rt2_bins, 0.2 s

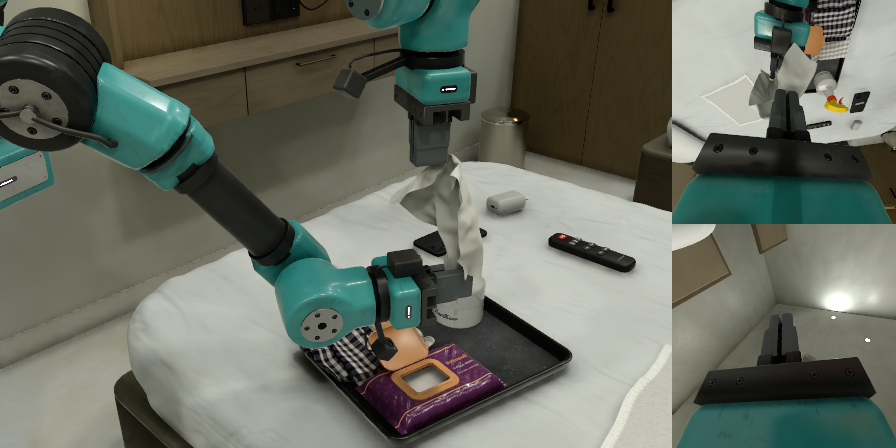R 802 256 716, 76 65 1, -65 76 1, 2. L 760 235 887, 0 0 -100, -65 76 0, 2. Camera 999 -498 1170, -40 81 -44, 90 43 -2

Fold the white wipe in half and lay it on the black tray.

0 129 128 124 128 128 128 242 128 128 128 128 128 128 249
